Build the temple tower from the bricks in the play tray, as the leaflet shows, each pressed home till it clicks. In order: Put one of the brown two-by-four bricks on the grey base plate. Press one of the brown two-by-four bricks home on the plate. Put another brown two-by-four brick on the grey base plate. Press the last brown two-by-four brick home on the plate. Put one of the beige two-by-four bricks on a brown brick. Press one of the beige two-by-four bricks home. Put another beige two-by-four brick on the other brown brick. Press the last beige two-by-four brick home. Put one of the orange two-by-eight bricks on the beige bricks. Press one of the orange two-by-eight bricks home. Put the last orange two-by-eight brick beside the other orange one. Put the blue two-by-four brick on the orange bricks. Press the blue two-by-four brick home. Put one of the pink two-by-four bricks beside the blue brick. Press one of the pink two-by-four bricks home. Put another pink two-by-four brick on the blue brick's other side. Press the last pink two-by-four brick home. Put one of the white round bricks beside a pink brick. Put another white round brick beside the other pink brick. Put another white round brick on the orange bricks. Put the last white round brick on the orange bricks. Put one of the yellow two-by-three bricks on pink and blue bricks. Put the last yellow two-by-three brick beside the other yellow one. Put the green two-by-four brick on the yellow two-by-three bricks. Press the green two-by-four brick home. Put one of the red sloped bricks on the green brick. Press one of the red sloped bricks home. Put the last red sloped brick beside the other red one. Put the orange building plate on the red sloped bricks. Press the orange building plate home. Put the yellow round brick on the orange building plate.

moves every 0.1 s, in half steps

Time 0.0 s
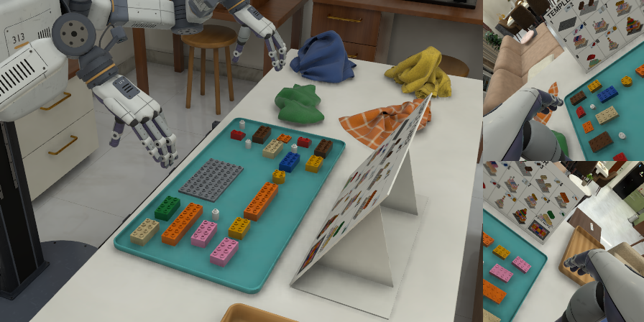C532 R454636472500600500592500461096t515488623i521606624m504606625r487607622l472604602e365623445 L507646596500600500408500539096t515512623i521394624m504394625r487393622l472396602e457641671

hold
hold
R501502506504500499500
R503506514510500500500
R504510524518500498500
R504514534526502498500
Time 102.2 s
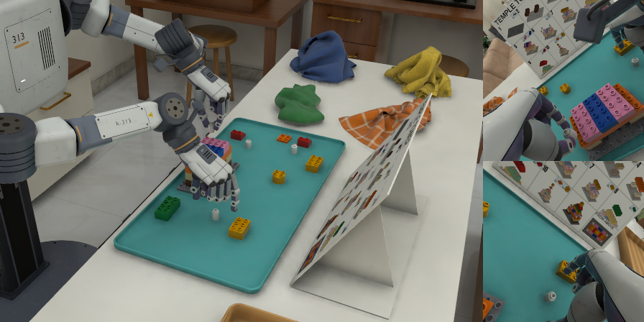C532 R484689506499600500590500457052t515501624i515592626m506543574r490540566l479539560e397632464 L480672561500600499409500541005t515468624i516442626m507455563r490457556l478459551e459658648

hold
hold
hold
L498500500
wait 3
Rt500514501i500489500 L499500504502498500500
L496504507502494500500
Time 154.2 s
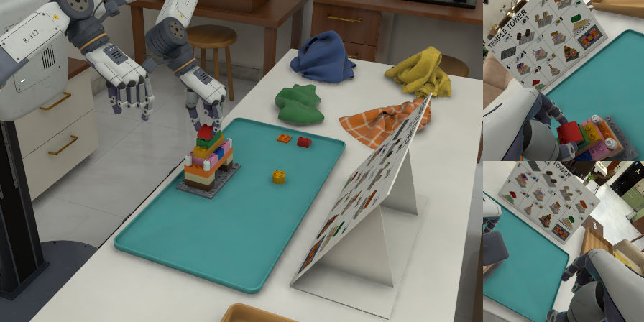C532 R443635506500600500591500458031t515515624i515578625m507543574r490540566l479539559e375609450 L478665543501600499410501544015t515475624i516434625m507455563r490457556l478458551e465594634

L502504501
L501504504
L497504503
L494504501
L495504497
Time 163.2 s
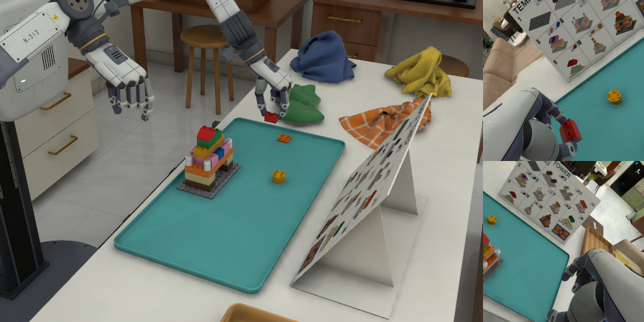C532 R443635506500600500591500458031t515515624i515578625m507543574r490540566l479539559e375609450 L515669572500600500409500541014t515473624i515433625m507456564r490459557l479460552e462602658

L405458438500502502500e499464471
L405462438e501468467
L405466436r500498499e502468456
L410472441e501470452
L422478448500502500500e500472455
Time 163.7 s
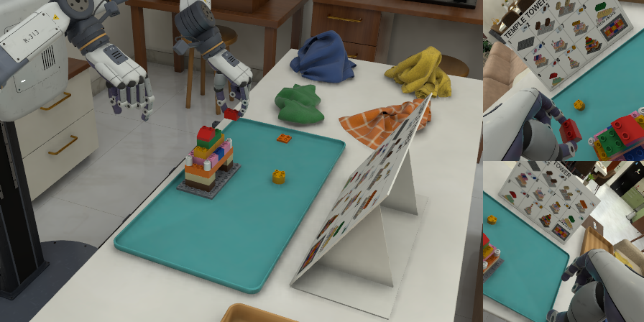C532 R443635506500600500591500458031t515515624i515578625m507543574r490540566l479539559e375609450 L491659556500600500409500542015t515473624i515433625m507455563r490457556l478459551e462593648

L442488462
L461496474
L478502487
hold
hold
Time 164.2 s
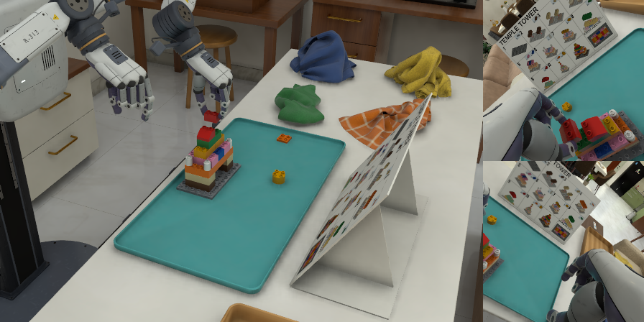C532 R443635506500600500591500458031t515515624i515578625m507543574r490540566l479539559e375609450 L481658550500600500409500542015t515473624i515433625m507455563r490457556l478459551e462591643

hold
L500512500500502500500
L500524498500504500500
L500530498
L500526500
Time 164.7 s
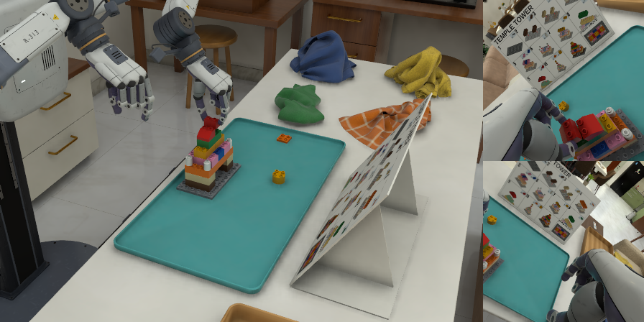C532 R443635506500600500591500458031t515515624i515578625m507543574r490540566l479539559e375609450 L481662550500600500410500544015t515473624i515433625m507455563r490457556l478459551e463593642

L498518499
L499510494
L499506494
L499506496
L501506498
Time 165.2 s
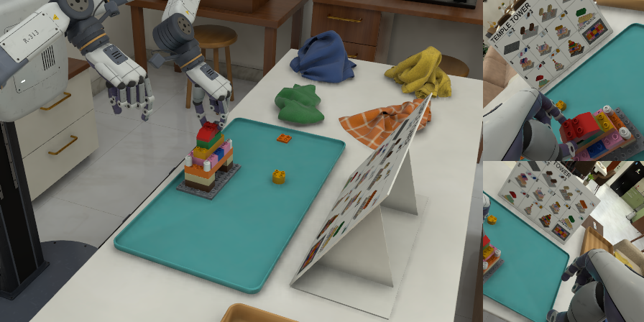C532 R443635506500600500591500458031t515515624i515578625m507543574r490540566l479539559e375609450 L481665549500600500410500544015t515473624i515433625m507455563r490457556l478459551e464594641

hold
L500502502
L495502505
hold
hold
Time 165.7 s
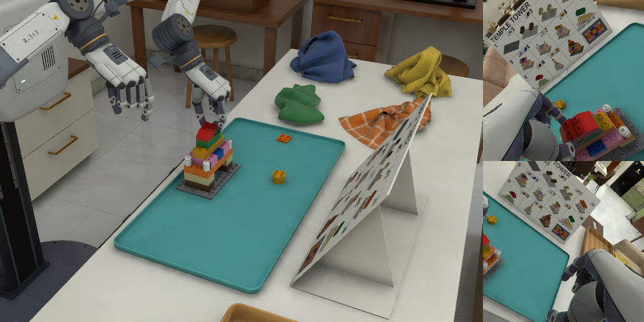C532 R443635506500600500591500458031t515515624i515578625m507543574r490540566l479539559e375609450 L481665549500600500410500544015t515473624i515433625m507455563r490457556l478459551e464594641

L502500500
L506502499
L504504499
R500500500 L500508500
L500512500502500501500
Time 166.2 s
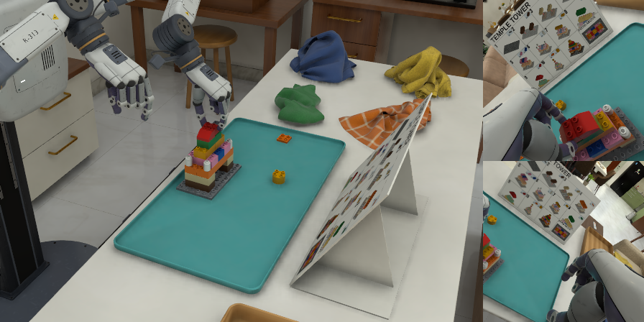C532 R443635506500600500591500458031t515515624i515578625m507543574r490540566l479539559e375609450 L481665549500600500410500544015t515473624i515433625m507455563r490457556l478459551e464595641

L500516500503500505500e501498496
L499518502500500500500
L497518503496500493500t501477493
L497516503
L498516500500500502500
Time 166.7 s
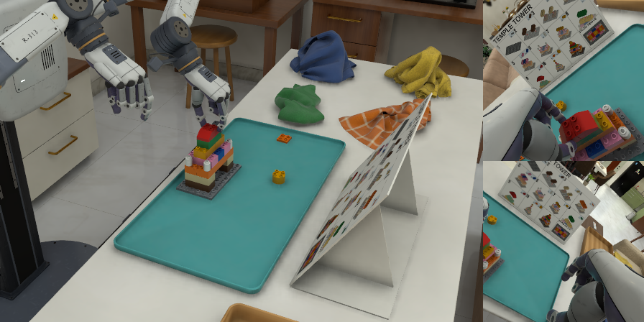C532 R443635506501600500591500458031t515515624i515578625m507543574r490540566l479539559e375609450 L481666549503600498410503544014t515473624i515433625m507455563r490457556l478459551e464595641

L500516500503500505500
hold
hold
L500506502t501483496i503518495
L502500500t500494499i501506499
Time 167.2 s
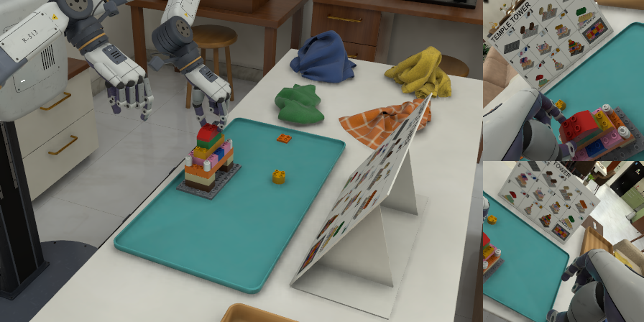C532 R443635506500600500591500458031t515515624i515578625m507543574r490540566l479539559e375609450 L481666549501600500410501544015t515473624i515433625m507455563r490457556l478459551e464595641

L502496500t500501500i500499500
L500488500t500503500i500497500
L500456500t500504500i500495500
L500428500t500506500i500494500m500501505r500502504l500500503e484462510
L500442500i500496500m500500506r500501504l500501503
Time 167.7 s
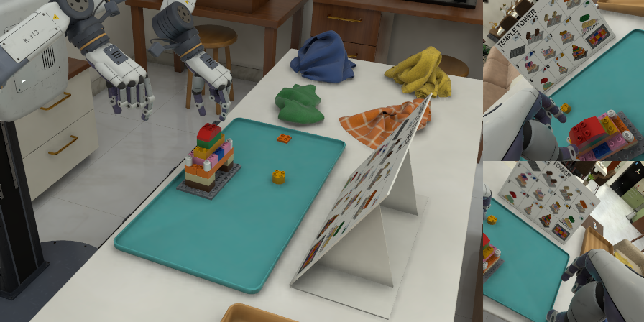C532 R443635506500600500591500458031t515515624i515578625m507543574r490540566l479539559e375609450 L481657549501600500410501544024t515480625i515426626m507456566r490458558l478459553e462591642

Lt500503500m500500506r500502507l501502506
Lm499500506
Lr500500503l500500503
Lm500501504r500500502l500500502
Li500499500m500500502
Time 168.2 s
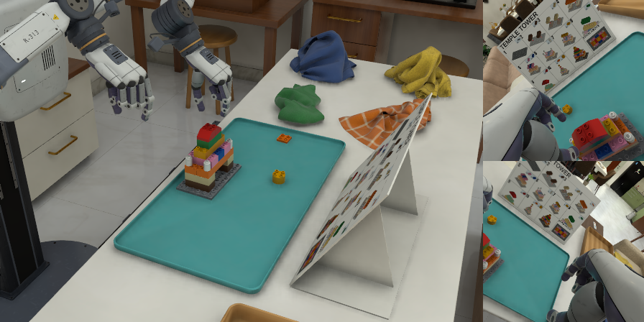C532 R443635506500600500591500458031t515515624i515578625m507543574r490540566l479539559e375609450 L481655549501600500410501544026t514481625i515425626m506456574r490459564l478461558e462589642

Lt500507501i499491501m500500501
L500500500t500518501i499481501r500500501
Lt500526499i500477499
Lt501524497i501479497r500500501l500500501
hold
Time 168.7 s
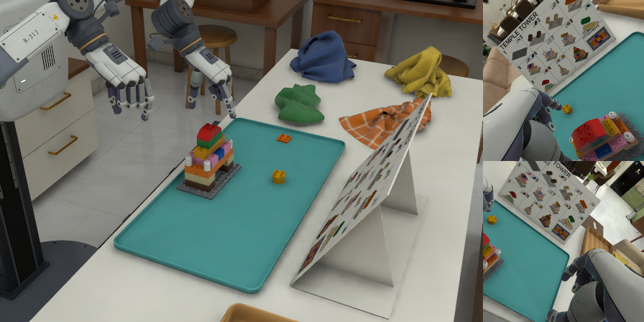C532 R443635506500600500591500458031t515515624i515578625m507543574r490540566l479539559e375609450 L481655549501600500410501544067t515509624i515397625m506456574r490460565l478461559e462589642

hold
hold
hold
L511498510t500485502i500511502
L521496520t500483499
L535504535t500484497i500513501
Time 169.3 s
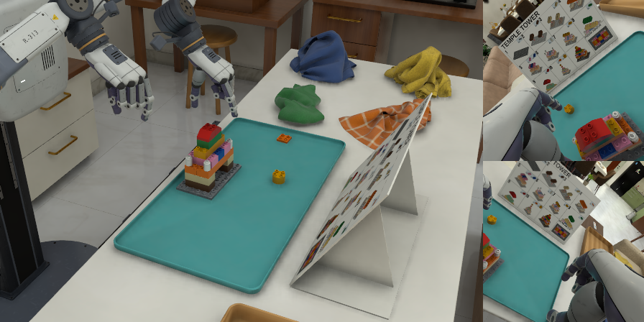C532 R443635506500600500591500458031t515515624i515578625m507543574r490540566l479539559e375609450 L483655551501600500410501544056t515501624i515404626m506456574r490460566l478461560e462590644

L548516548500502500500t500489490i500511492
L561530560t501489484i500510489
L569538568500502500500t501490486i501511483e493530559
L572544571t500495492i501508489e492532555
L572546571500502500500t499497498i500503494e491534551
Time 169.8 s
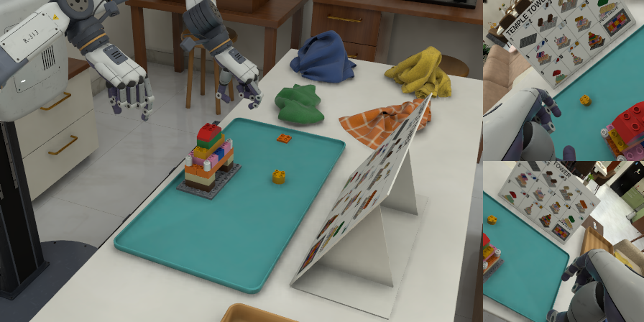C532 R443635506500600500591500458031t515515624i515578625m507543574r490540566l479539559e375609450 L497661564500600500411500545031t517484608i516421611m506456574r490460566l478461560e461597658

L570550570t500498500i500499501e492536545
L572554570500502500500t500499500i500501500e493534539
L569556566i500502499
L566558565500502500500
L564564565i500501499
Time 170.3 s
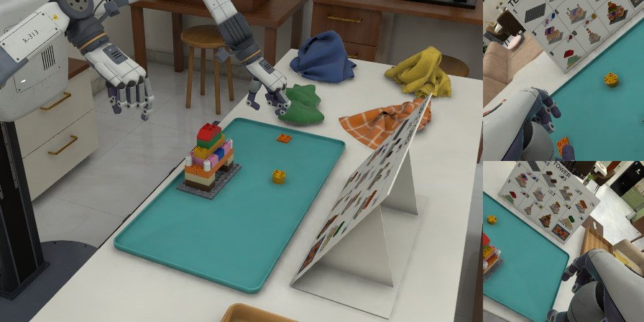C532 R443635506500600500591500458031t515515624i515578625m507543574r490540566l479539559e375609450 L516676583500600500412500547027t516482607i516424608m506456574r490460566l478461560e459606667

L559568560
L548566548
L534558533e505524497
L519544518500502500500e505516495
L508530508e503508495
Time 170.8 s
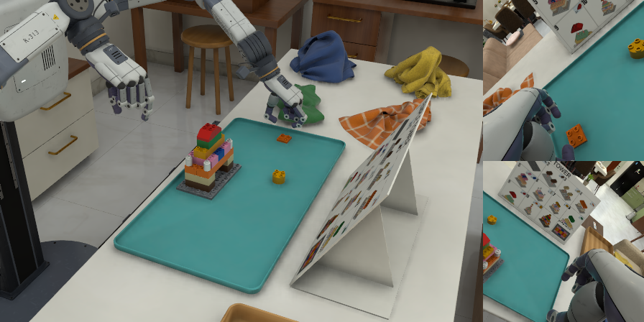C532 R443635506500600500591500458031t515515624i515578625m507543574r490540566l479539559e375609450 L527692594499600500412499547027t516482607i516424607m506456574r490460566l478461560e460614668

L502514501
hold
L502500500
hold
hold
L500512500
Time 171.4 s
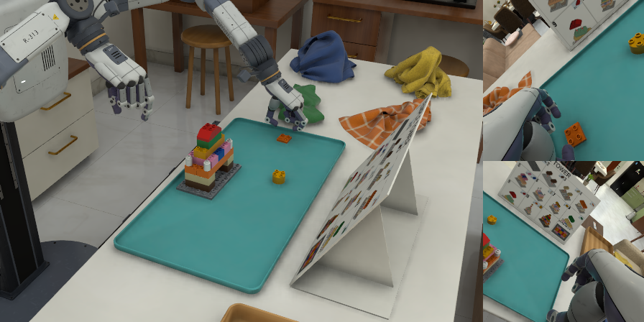C532 R443635506500600500591500458031t515515624i515578625m507543574r490540566l479539559e375610450 L528694594499600500412500548027t516482607i516424607m506456574r490460566l478461560e460614668

L500524500
L500534500500498500500
L500536500
L500528500
L500520500
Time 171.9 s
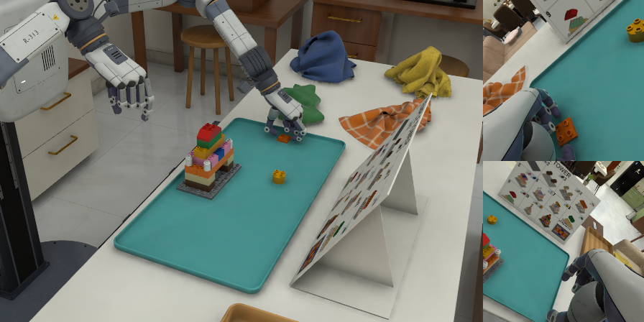C532 R443635506500600500591500458031t515515624i515578625m507543574r490540566l479539559e375610450 L528701594499600500412500547027t516482607i516424607m506456574r490460566l478461560e461618666

L500514500
L498512500
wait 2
L500506500
Li500500501
hold
Lt501495500i501504501
hold
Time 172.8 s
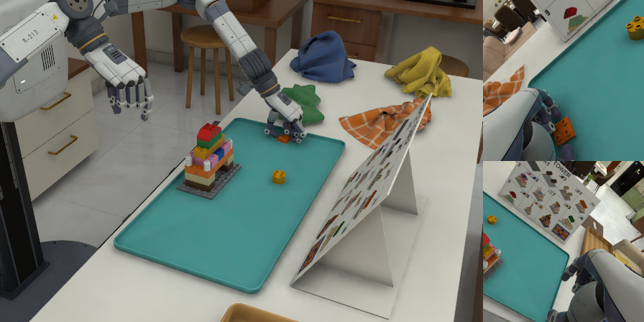C532 R443635506500600500591500458031t515515624i515578625m507543574r490540566l479539559e375610450 L528702594500600500412500547026t516481606i516425607m506456574r490460566l478461560e462619666

Li500505501
Li500505501
hold
Lt500502500i501505500
Lt499504500i500505500
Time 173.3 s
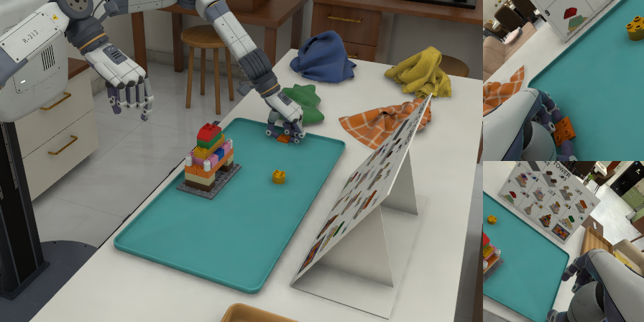C532 R443635506500600500591500458031t515515624i515578625m507543574r490540566l479539559e375610450 L528702594500600500412500547019t517477606i517432607m506456574r490460566l478461560e462619666

hold
Lt500497500i499500500
Lt501493499i500501499m500500498r500500498l501500498
Lt501492498i501504498m500500497r500500497
Lt500495499m500500497l501500497
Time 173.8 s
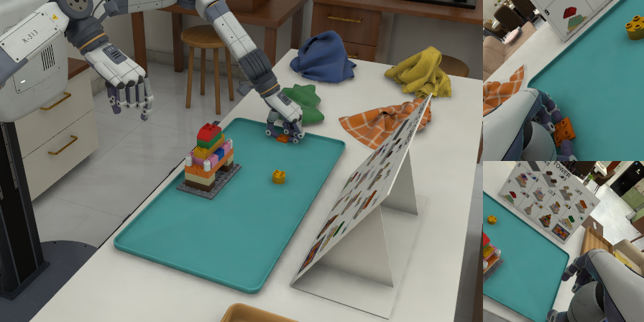C532 R443635506500600500591500458031t515515624i515578625m507543574r490540566l479539559e375610450 L528703594500600500412500547017t517476606i517434607m506456572r490459564l479461558e462619666

Lt500495499i501506499m500500497r500500497
Lm500500497r500500497l501500498
Lm500500497l500500498
Li501507498m500500497r500500497l500500498
hold
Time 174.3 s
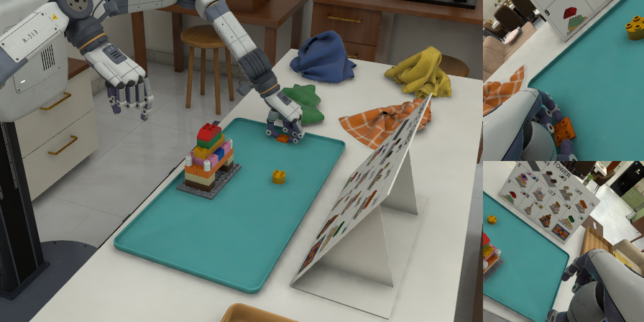C532 R443635506500600500591500458031t515515624i515578625m507543574r490540566l479539559e375610450 L528702594500600500412500547016t517476607i518433608m506456567r490460560l479461554e462619666

Lm500500497r500499497l500499498
L500504500
L500500500m500500497l500499498
L500490500m500499498r499499498
L500476500
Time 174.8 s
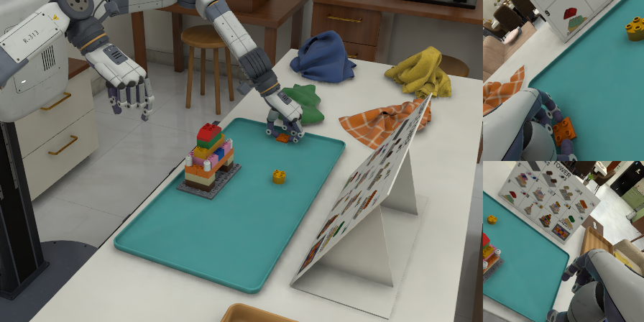C532 R443635506500600500591500458031t515515624i515578625m507543574r490540566l479539559e375610450 L528701594499600500412500547016t517475607i518433608m506456563r490458557l478459552e461618666

L494456493i501507497r500499499l500499499
L484440483e494468508
L468428468e495462503
L452424452500498500500e496462499
L438426438e498464492
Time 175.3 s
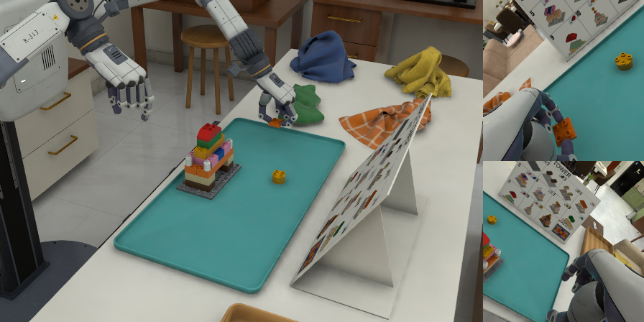C532 R443635506500600500591500458031t515515624i515578625m507543574r490540566l479539559e375609450 L520685587500600500411500546017t517475607i517433608m506455563r490458556l478458551e460611668

L432430430500498500500e503462479
L430440428e507466470
L426446423500498500500e509466461
L425450423e510466455
L425454423500498502500e512466444
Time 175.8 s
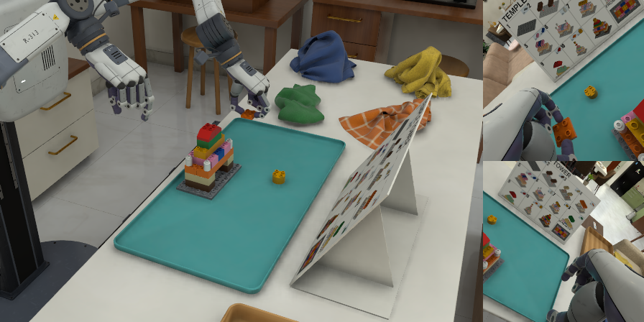C532 R443635506500600500591500458031t515515624i515578625m507543574r490540566l479539559e375609450 L501670568500600500411501545017t517475607i517433608m506455563r490458556l478458551e461602660

L422458422500496502500e512466436
L422462420e510464430
L427468425500498500500e506468431
L438476436
L452486452
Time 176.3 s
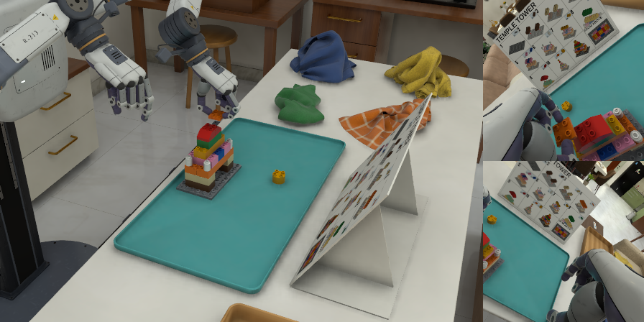C532 R443635506500600500591500458031t515515624i515578625m507543574r490540566l479539559e375610450 L483662550500600500410500543017t517475607i517433608m506455563r490458556l478458551e463594643

L468496468t498496498r499499500
L481502482
hold
L500500498
L500500500500498500500
